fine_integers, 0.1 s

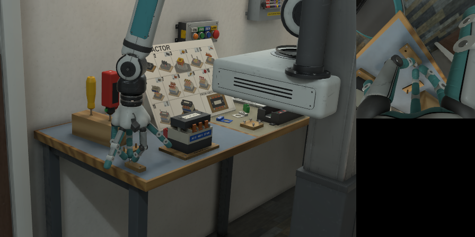R 421 227 33, 0 0 -100, 100 0 0, 16, tips 0 -16 146, 113 -36 129, 9 13 146, -9 13 147, -112 -37 129. Base. Camera -519 1077 548, 64 -71 -30, -73 -68 4
42110,22746,3260,22161,22221,-4,1577,0,-1600,14643,11290,-3623,12909,921,1315,14645,-924,1257,14687,-11245,-3665,12941,0,0,0

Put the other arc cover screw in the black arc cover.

42115,22773,2464,22147,22232,26,1544,0,-1555,14641,11321,-3626,12881,950,1250,14646,-988,1259,14691,-11243,-3626,12954,-5,1,0
